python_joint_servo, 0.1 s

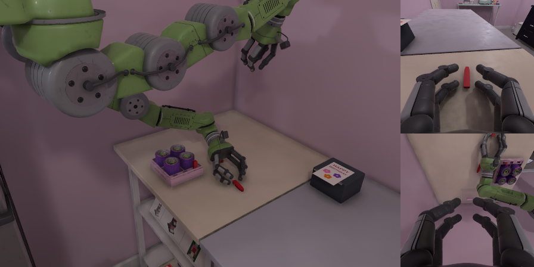R joints -9 89 5 16 73 -134 -114, 706 -1 375, -1 39 -92, -100 0 2, 21, tips 18 -19 146, 18 19 146, -18 19 147, -18 -19 147. L joints -7 39 6 25 98 -101 12, 569 -95 30, -14 -90 -40, -99 16 0, 32, tips 18 24 147, 18 -24 147, -18 -24 147, -18 24 147. Torso joints 688. Base. Camera -31 -724 654, 51 72 -47, 81 -58 1
right.servo_j([-0.155, 1.548, 0.096, 0.274, 1.277, -2.330, -1.995])
right.gripper.move(0.021)
right.move_thumb(0.018, -0.019, 0.146)
right.move_index(0.018, 0.019, 0.146)
right.move_middle(-0.018, 0.019, 0.147)
right.move_ring(-0.018, -0.019, 0.147)
left.servo_j([-0.125, 0.679, 0.110, 0.437, 1.712, -1.757, 0.209])
left.gripper.move(0.032)
left.move_thumb(0.018, 0.024, 0.147)
left.move_index(0.018, -0.024, 0.147)
left.move_middle(-0.018, -0.024, 0.147)
left.move_ring(-0.018, 0.024, 0.147)
torso.move(0.688)
base.move(0.000, 0.000, 0.000)

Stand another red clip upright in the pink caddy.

right.gripper.move(0.022)
right.move_ring(-0.018, -0.020, 0.146)
left.servo_j([-0.126, 0.707, 0.080, 0.417, 1.704, -1.740, 0.182])
left.move_index(0.018, -0.024, 0.146)
left.move_middle(-0.018, -0.024, 0.146)
left.move_ring(-0.018, 0.024, 0.146)
